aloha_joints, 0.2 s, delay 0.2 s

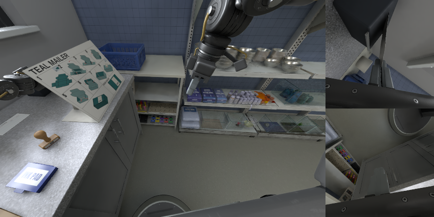R joints 137 32 -100 118 -71 38 118, 434 -153 202, 9 19 -98, -91 42 0, 0. L joints 99 54 -112 65 -11 -27 40, 808 608 125, 91 34 -24, 9 40 91, 0. Torso joints 635. Base. Head -8 44. Camera 132 -11 425, 71 -10 -70, -14 -99 0
[1.734, 0.941, -1.954, 1.128, -0.189, -0.465, 0.697, 0.00, 2.397, 0.554, -1.753, 2.053, -1.234, 0.656, 2.063, 0.00, 0.635, 0.000, 0.000, 0.000, -0.141, 0.770]

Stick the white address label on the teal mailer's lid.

[1.939, 1.175, -1.958, 1.455, -0.336, -0.315, 0.651, 0.01, 2.400, 0.553, -1.752, 2.049, -1.236, 0.660, 2.060, 0.00, 0.633, 0.000, 0.000, 0.000, -0.141, 0.769]
